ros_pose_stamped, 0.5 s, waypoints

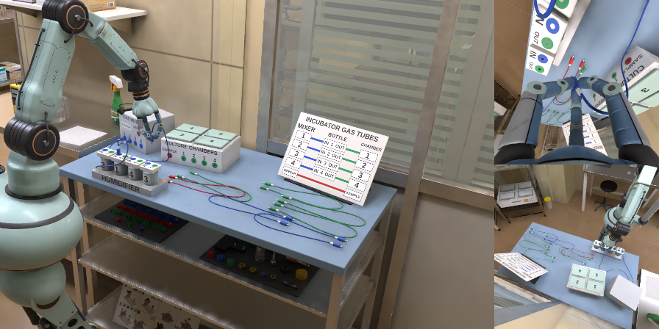R 448 32 182, 14 -16 -98, 96 25 10, 8, tips 0 -13 144, 10 5 145, -10 5 145. Base. Camera -603 -1427 897, 67 62 -42, 69 -72 5
pose: {position: {x: 0.4476, y: 0.0323, z: 0.1821}, orientation: {x: 0.613, y: 0.782, z: -0.021, w: 0.107}}
gripper: {position: 0.0075}
thumb: {thumb_x: 0.0000, thumb_y: -0.0125, thumb_z: 0.1444}
index: {index_x: 0.0100, index_y: 0.0052, index_z: 0.1453}
middle: {middle_x: -0.0102, middle_y: 0.0053, middle_z: 0.1455}
base: {forward: 0.0000, left: 0.0000, turn_left: 0.000}

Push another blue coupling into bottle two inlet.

pose: {position: {x: 0.3931, y: 0.1631, z: 0.1991}, orientation: {x: 0.714, y: 0.677, z: 0.072, w: 0.163}}
gripper: {position: 0.0078}
thumb: {thumb_x: 0.0000, thumb_y: 0.0015, thumb_z: 0.1366}
index: {index_x: -0.0160, index_y: -0.0054, index_z: 0.1268}
middle: {middle_x: 0.0158, middle_y: -0.0057, middle_z: 0.1265}
